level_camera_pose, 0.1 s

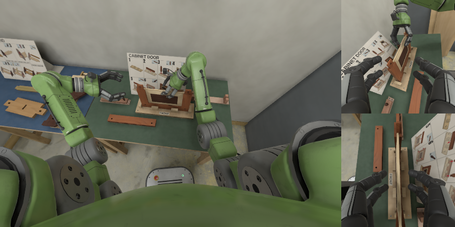R -24 594 466, -52 85 8, 13 -1 99, 45, tips 18 -31 146, 18 30 146, -18 31 146, -18 -31 147. L -240 490 405, 81 48 34, 22 28 -93, 72, tips 19 44 146, 18 -44 146, -18 -44 147, -18 44 146. Base. Head -5 62. Camera 819, 0 88 47, 100 0 0
R494648366448585508513499599045t500500500i500500500m500500500r500500500 L440623351581548534522528407072t500500500i500500500m500500500r500500500 B500500500 E500500

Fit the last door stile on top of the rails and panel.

R494638368445584506512501599046i500501500 L436633350571561535518532407072
